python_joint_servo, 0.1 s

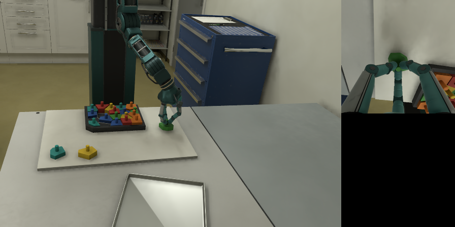R joints -13 2 69 40 -51 110, 391 126 54, 0 0 -100, -46 -89 0, 8, tips 0 -11 152, 11 6 151, -11 6 152. Torso joints 826. Base. Camera 1451 -353 691, -81 37 -46, 37 92 10
arm.servo_j([-0.220, 0.038, 1.212, 0.692, -0.886, 1.924])
arm.gripper.move(0.008)
arm.move_thumb(0.000, -0.011, 0.152)
arm.move_index(0.011, 0.006, 0.151)
arm.move_middle(-0.011, 0.006, 0.152)
torso.move(0.826)
base.move(0.000, 0.000, 0.000)

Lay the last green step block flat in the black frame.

arm.servo_j([-0.198, -0.003, 1.341, 0.679, -0.988, 1.901])
arm.gripper.move(0.000)
arm.move_thumb(0.000, -0.003, 0.147)
arm.move_index(0.000, -0.001, 0.145)
arm.move_middle(0.001, -0.001, 0.145)
